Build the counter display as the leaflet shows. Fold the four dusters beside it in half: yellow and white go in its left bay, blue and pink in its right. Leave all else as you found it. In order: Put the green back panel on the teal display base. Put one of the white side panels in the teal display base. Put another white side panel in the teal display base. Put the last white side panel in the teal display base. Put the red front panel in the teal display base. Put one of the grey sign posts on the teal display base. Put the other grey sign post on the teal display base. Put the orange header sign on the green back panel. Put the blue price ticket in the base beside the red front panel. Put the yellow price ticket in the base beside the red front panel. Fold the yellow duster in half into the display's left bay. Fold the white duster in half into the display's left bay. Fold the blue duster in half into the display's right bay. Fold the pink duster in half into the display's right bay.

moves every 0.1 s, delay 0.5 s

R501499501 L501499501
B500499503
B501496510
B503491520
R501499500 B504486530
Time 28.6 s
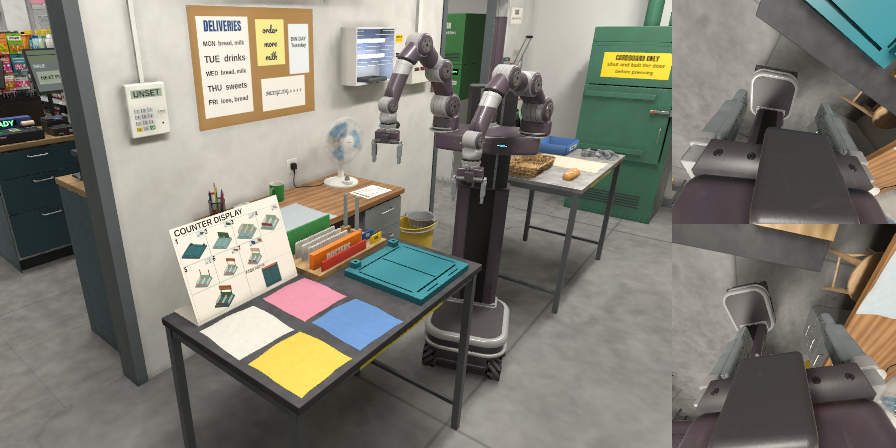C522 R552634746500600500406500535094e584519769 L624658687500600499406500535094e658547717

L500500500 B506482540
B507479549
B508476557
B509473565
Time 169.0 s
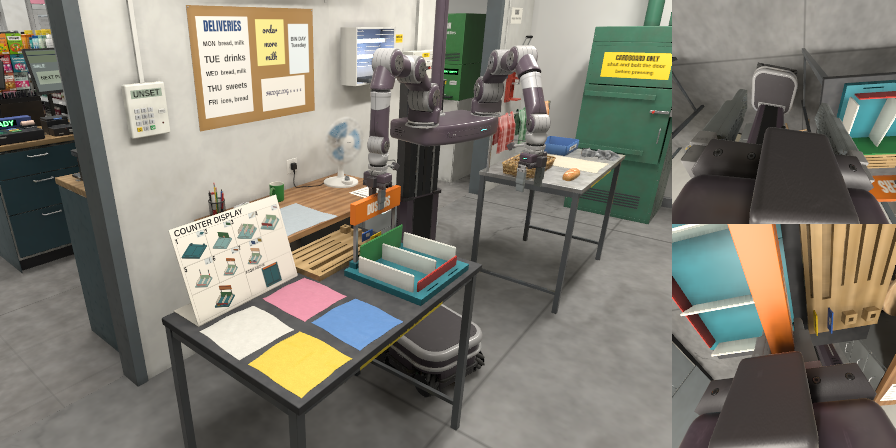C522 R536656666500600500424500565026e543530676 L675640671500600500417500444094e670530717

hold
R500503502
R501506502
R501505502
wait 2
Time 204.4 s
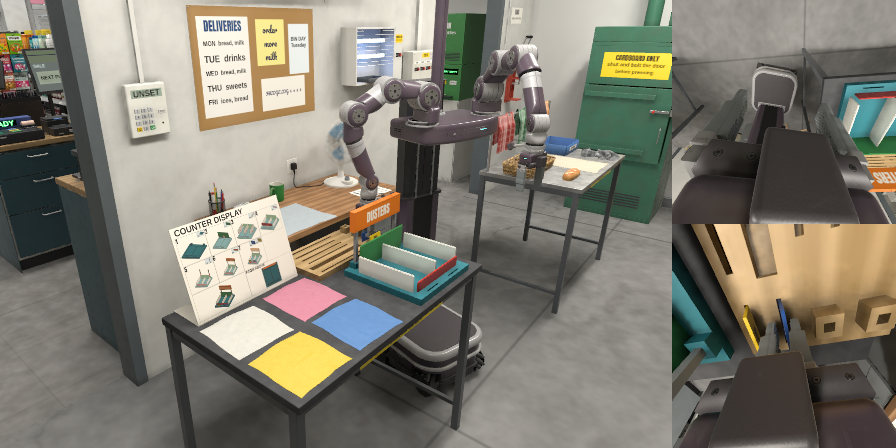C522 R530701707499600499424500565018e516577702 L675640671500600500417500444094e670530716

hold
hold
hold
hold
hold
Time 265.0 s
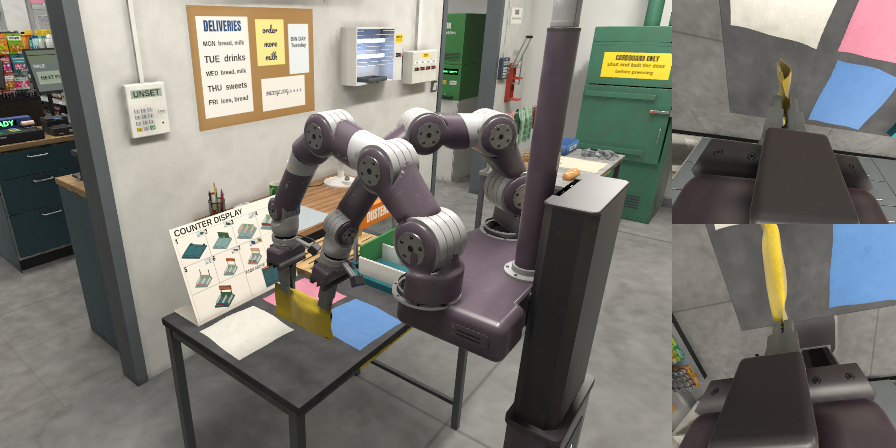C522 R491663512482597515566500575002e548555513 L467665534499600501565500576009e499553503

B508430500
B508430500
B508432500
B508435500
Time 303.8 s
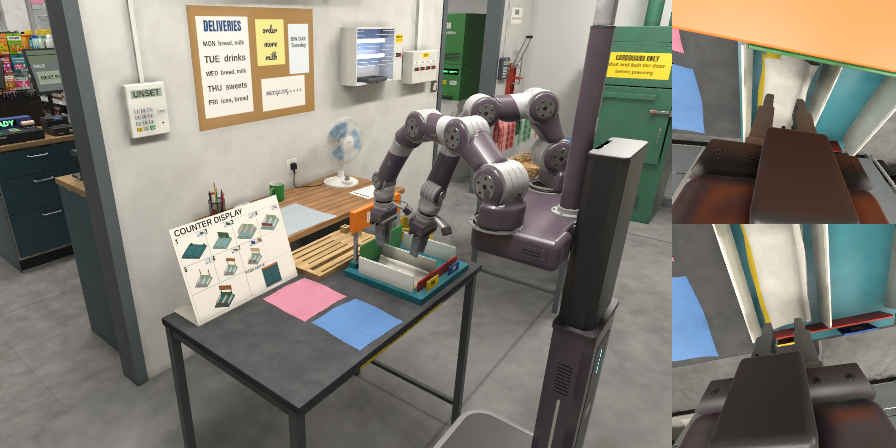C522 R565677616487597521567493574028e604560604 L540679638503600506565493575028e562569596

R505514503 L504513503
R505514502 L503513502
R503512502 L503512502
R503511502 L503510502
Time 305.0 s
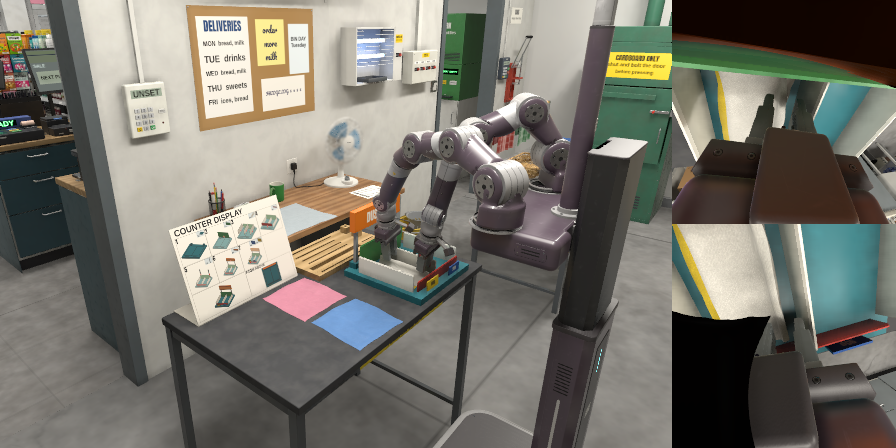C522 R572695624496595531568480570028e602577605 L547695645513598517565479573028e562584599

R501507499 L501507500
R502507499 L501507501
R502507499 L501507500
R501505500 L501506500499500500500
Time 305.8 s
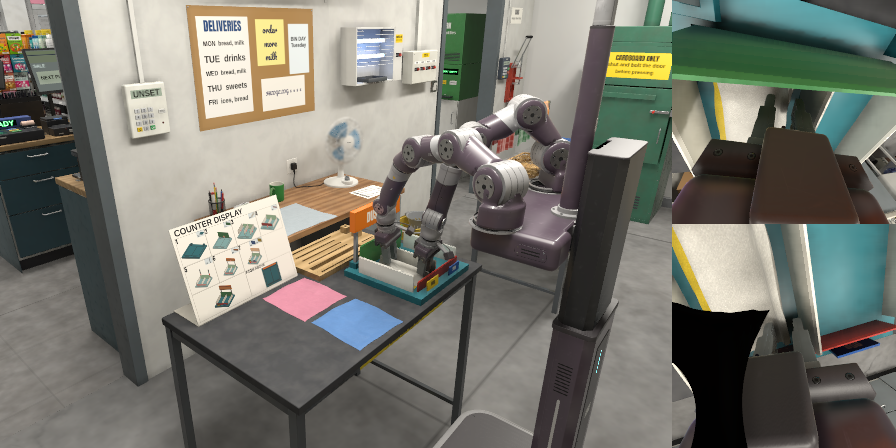C522 R573699624496595531568480570025e601580605 L547699646513598517565479573025e562587599

hold
hold
R500499500501500500493 L501499499500500500493
hold
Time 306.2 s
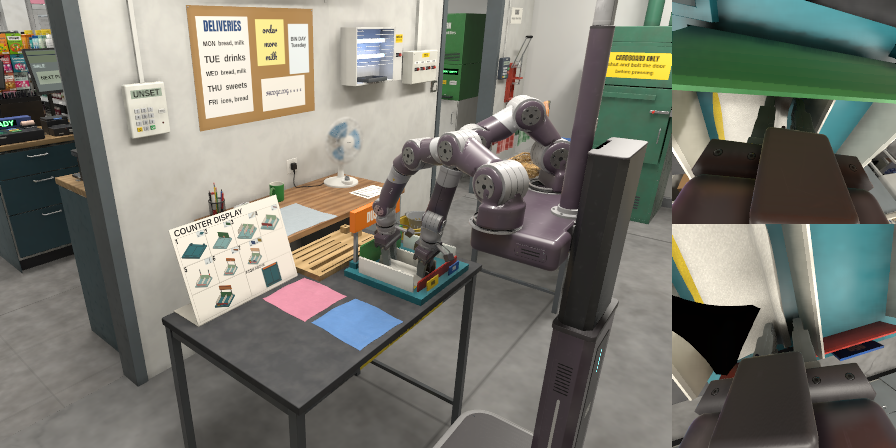C522 R573700624496595531568480570025e601581605 L547700646513598516565480574025e562589600

hold
L500499500
R501499499500500500492 L500499500500500501492
L501499500500500501494
hold
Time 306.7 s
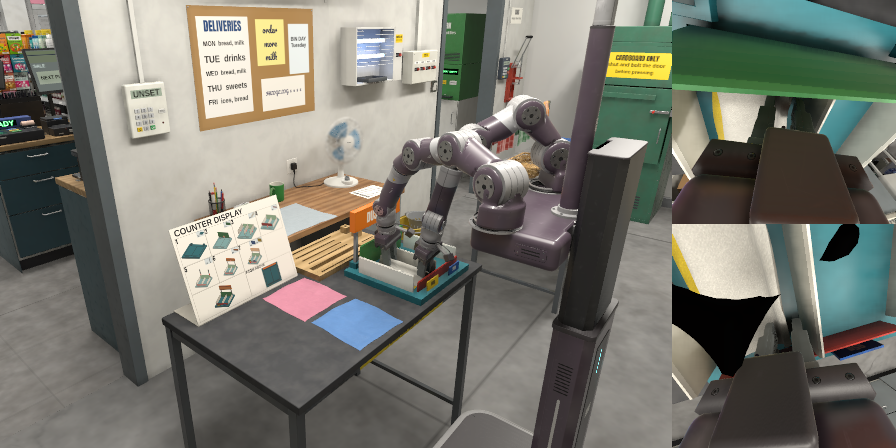C522 R573700624496595532568480570018e601581605 L547700646513598516565480574023e562589600

R501500500 L501499499
R501500500500500501495 L501499499501500500494
R501499500500500501495 L501499499501500500494
R501499499500500500500 L501499500500500500494
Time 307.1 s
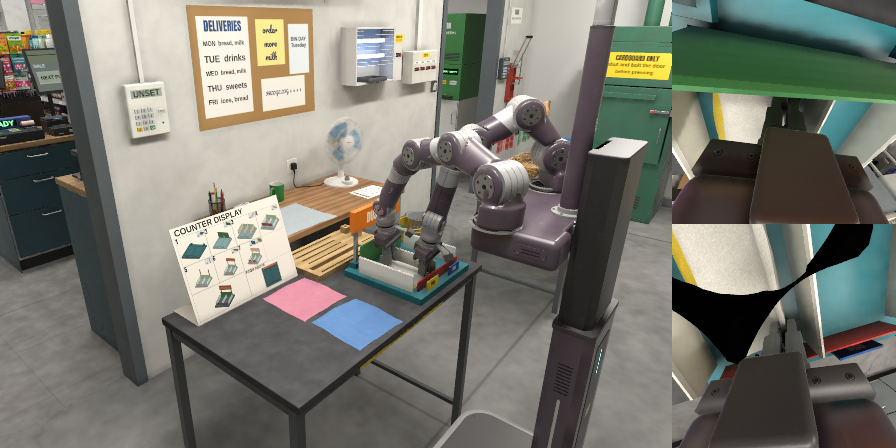C522 R573700624496595532568479570010e601581605 L547700646512598516565480574010e562589600

hold
hold
L500499499
hold
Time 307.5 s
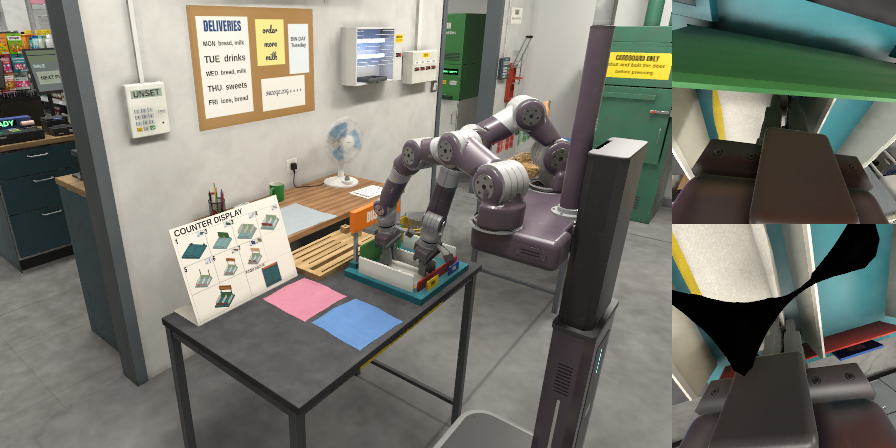C522 R573700624496595532568479570007e602581605 L547700646512598516565480574012e562589600

hold
hold
hold
R500498499 L501498499
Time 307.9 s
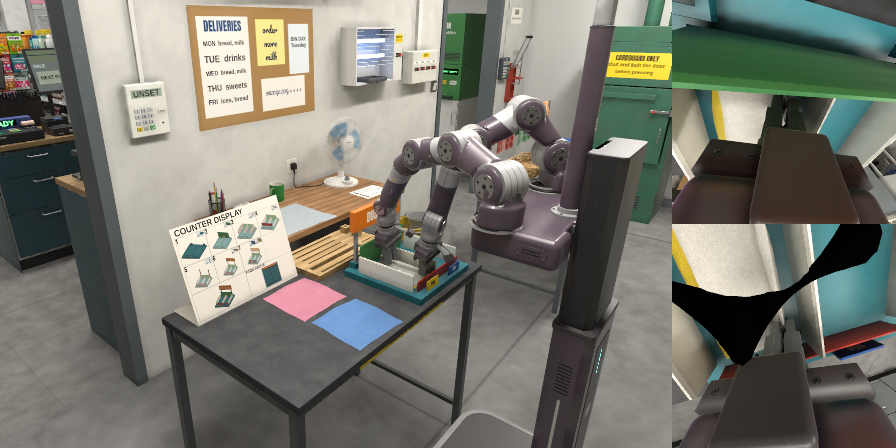C522 R573700624496595532568479570007e602581605 L547700646512598516565480574008e562589600

R499496498 L500496498
R498493497499500501500 L498493497
R497491496 L497491495499499501500
R496489494499500501500 L496489494
R495488493 L495488493499500501500
R495488493499500501500 L495487493
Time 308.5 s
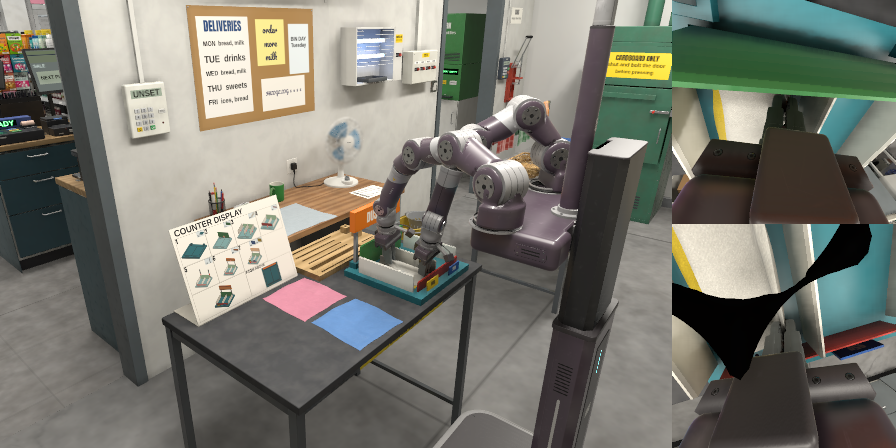C522 R572700624496595532568479570007e601581605 L547700646512598516565480573008e562589600

R495487493 L495487493498500501500
R494486492498499501500 L495486493
R494487492498499501500 L494486491498500502500
R493486491498499502500 L493485491497500503500
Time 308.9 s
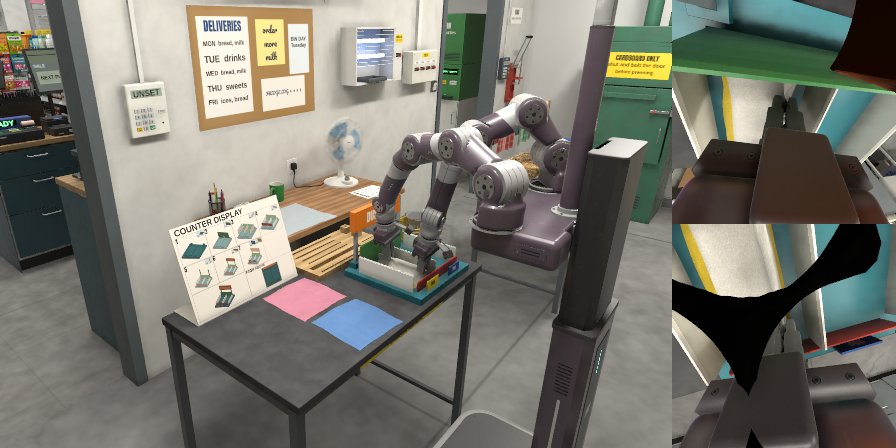C522 R571696622494595531569481570007e602578604 L545696644511598516564481574008e561585599

R493485490498499502500 L493485490497500502500
R492484490497499503500 L493485490497500502500
R492485490497500503500 L492484490497500503500
R493486490498499502500 L493484490497500503500
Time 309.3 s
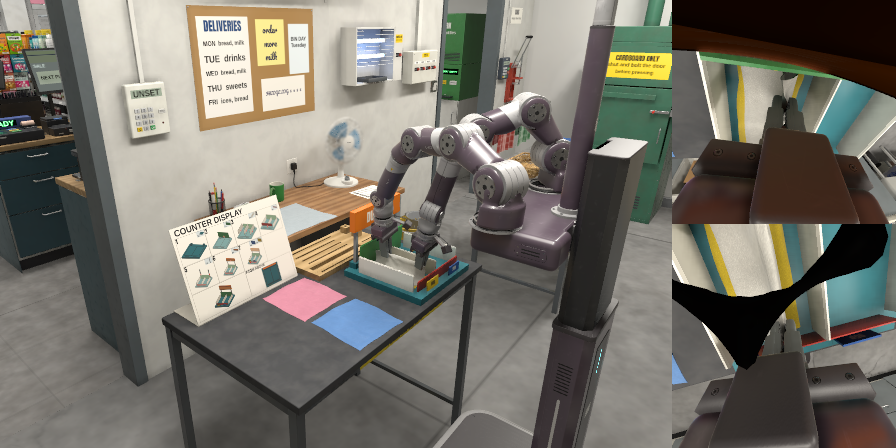C522 R568690619493596529568484571007e602573603 L542691641510599514564483575008e560580597

R493485490498499502500 L493484491497500502500
R494484491497499502500 L493484491497500502500
R494483492497499502500 L494483492497500502500
R495483493497499502500 L495482493497500503500
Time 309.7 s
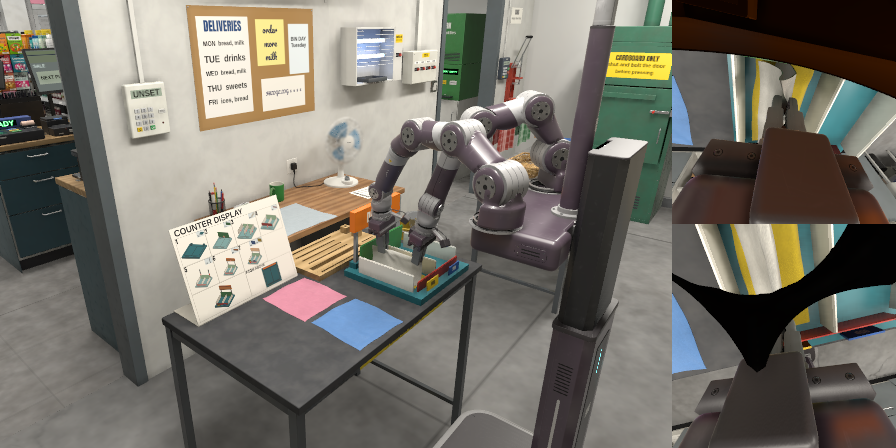C522 R564684615489596525568489573007e602568602 L539685637506599510565488575008e559574595

R495482494497500503500 L496483494497500503500
R496484495498500502500 L497484494497500502500
R497486495498499502500 L497486495497500502500
R499490496 L498490497
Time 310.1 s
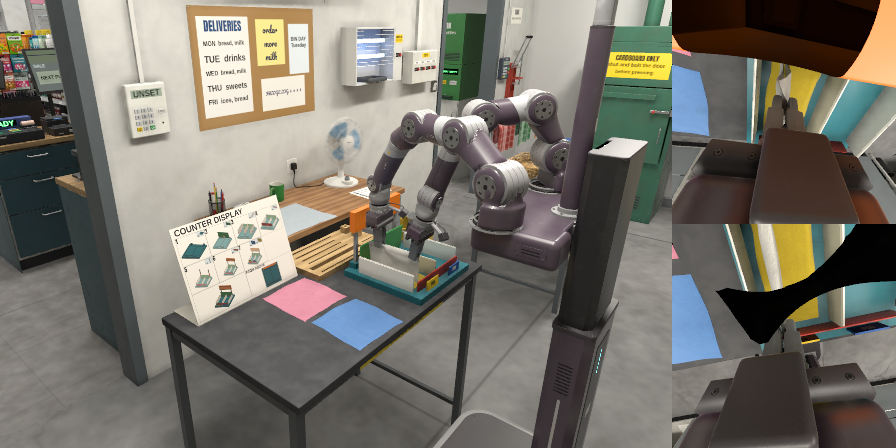C522 R561678611486597521567493574007e603563601 L535678633503600506565493576008e559568593

R499493498 L499493498
hold
hold
hold
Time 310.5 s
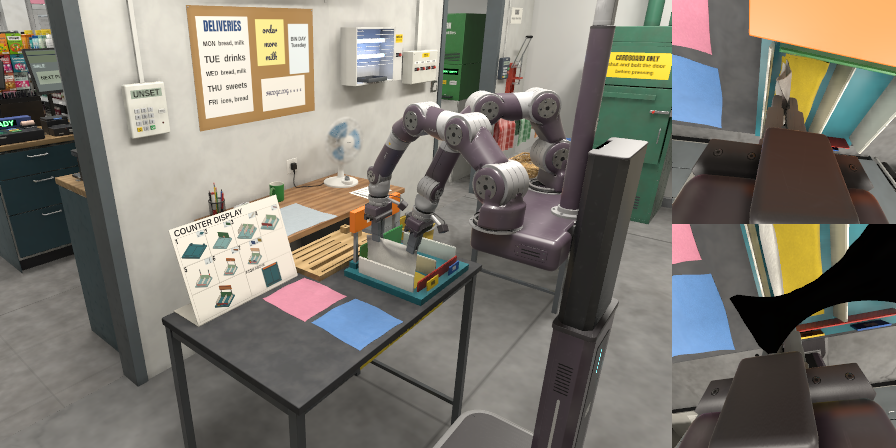C522 R559671608482597518566498575007e605557600 L533671631500600502565499576008e560562592

hold
hold
hold
R502499500 L502499500
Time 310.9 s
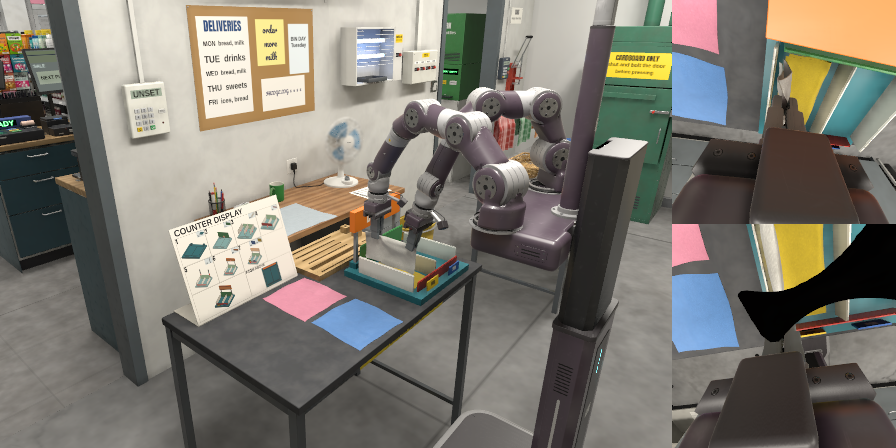C522 R558669607482597517566499575007e606554600 L533669630499600501565500576008e561560591

hold
hold
hold
hold
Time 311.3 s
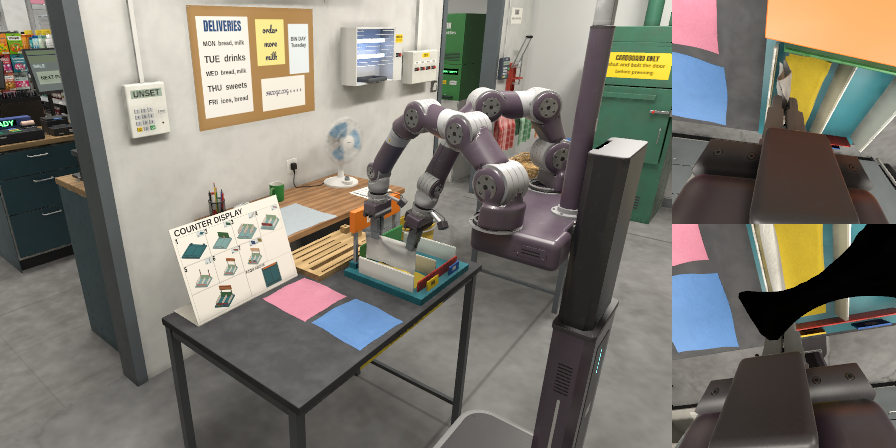C522 R558669607482597517566499575007e606554600 L533669630499600501565500576008e561560591

hold
hold
hold
R501502499499500501500 L501501499
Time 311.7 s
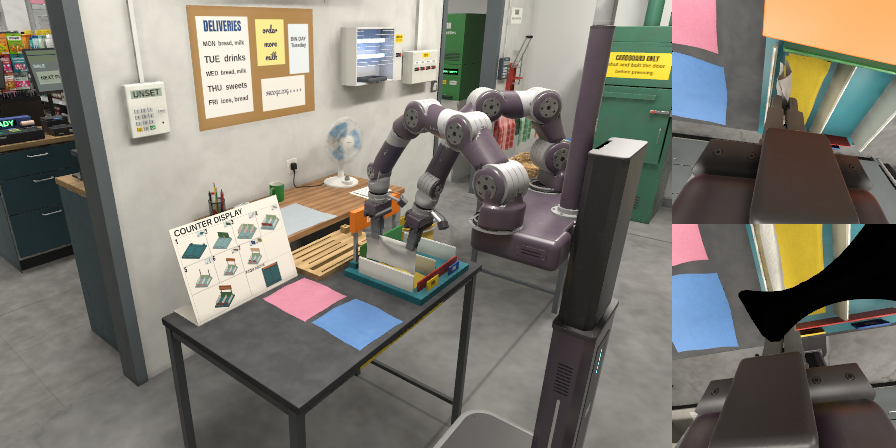C522 R558669608482597517566499575007e606554600 L533669630499600501565500576008e561560591

R500504498 L500504499499500501500
R499508497499500501500 L499508498498500502500
R498512496498499502500 L498512497498500502500
R498516496497499502500 L498516496498500502500
R499518496497499502500 L498517495498500502500
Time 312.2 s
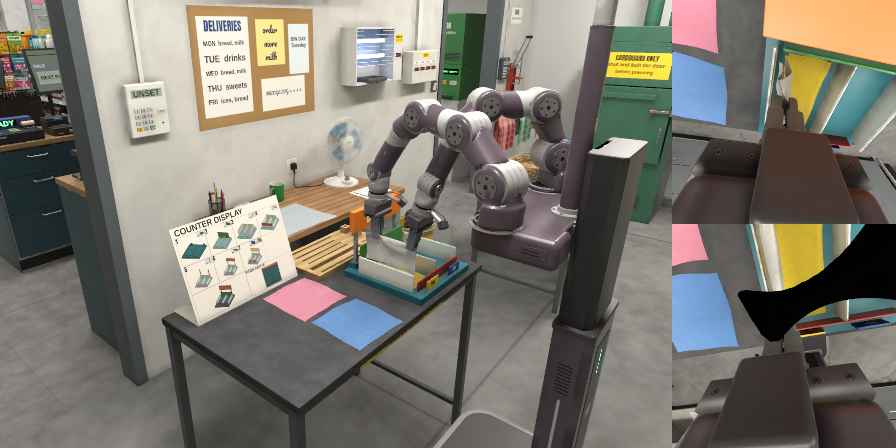C522 R558669608482597517566499575007e606554600 L533669630499600501565500576008e561560591

R500517499498499502500 L500517498498500502500
R504515502499500502500 L503515502498500502500
R507512505499500501500 L507512505
R509509507 L509510508
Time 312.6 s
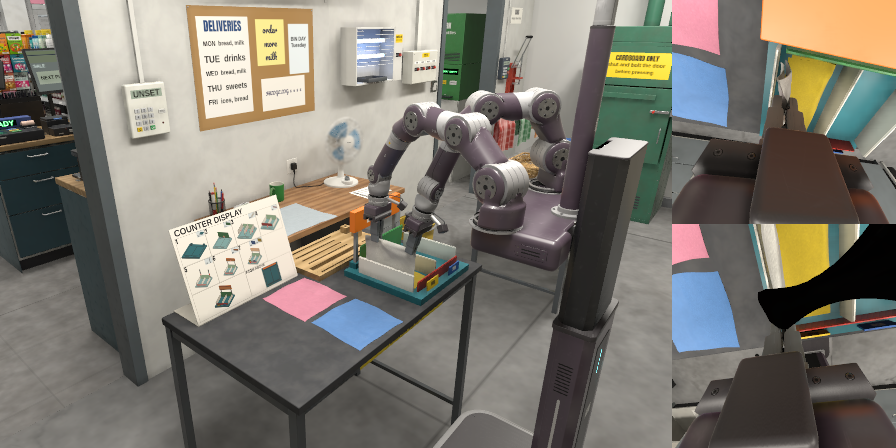C522 R558672606480597515566502575007e605557600 L532673629497600499565503576008e560563592

R510509509 L509509509
R509509509 L509509509
R509509509 L509508510
R509508509 L509508509
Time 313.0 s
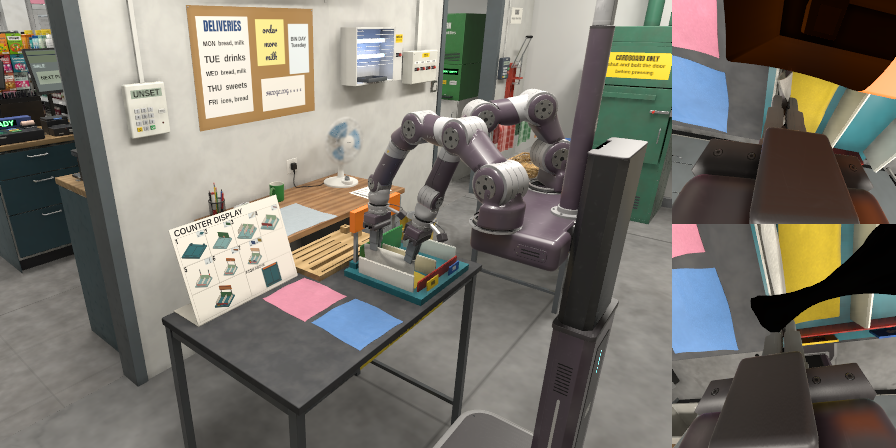C522 R557680606478597512565506576007e604564601 L532680629495600495565507576008e560569595

R510508509 L509509509
R509509508 L509509509
R509510508 L509509508
R509510508 L508509508
